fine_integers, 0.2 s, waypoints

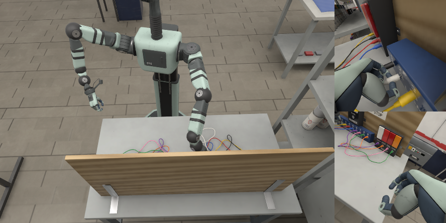R 403 -287 147, -11 41 -91, 97 26 0, 10, tips 14 24 91, 14 55 92, 5 37 62, -8 34 55. L 631 448 36, 55 7 -84, 27 -96 9, 1, tips 13 -29 89, 15 -49 91, 5 -38 52, -8 -37 46. Base. Camera 1109 346 1247, -57 -16 -81, -24 97 -3
40256,-28667,14720,-16853,-21993,-3716,992,1422,2350,9068,1442,5512,9179,546,3692,6194,-838,3364,5517,63089,44800,3597,29649,4488,8990,148,1333,-2945,8949,1522,-4916,9125,516,-3789,5219,-825,-3674,4634,0,0,0

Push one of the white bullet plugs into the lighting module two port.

40292,-28668,14709,-16854,-21992,-3700,1039,1434,2354,9068,1432,5492,9177,544,3669,6186,-841,3382,5460,64117,44730,4033,29492,4650,9529,0,1794,-4708,7916,1933,-3212,7994,514,-3791,5212,-822,-3629,4676,0,0,0
